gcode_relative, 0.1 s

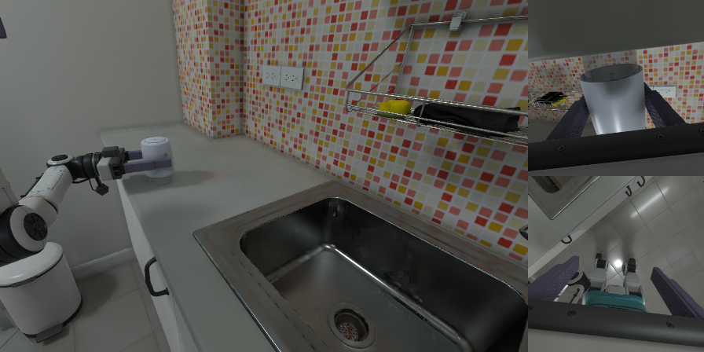R 370 44 555, 0 0 -100, 0 -100 0, 128. L 239 563 266, 88 47 5, -47 88 0, 80. Camera 608 -65 537, -10 90 -43, 99 14 5

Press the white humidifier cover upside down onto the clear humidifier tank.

T2 G91 G1 X0.3 Y0.0 Z-8.8 A0.0 B0.0 C0.0 S70.4
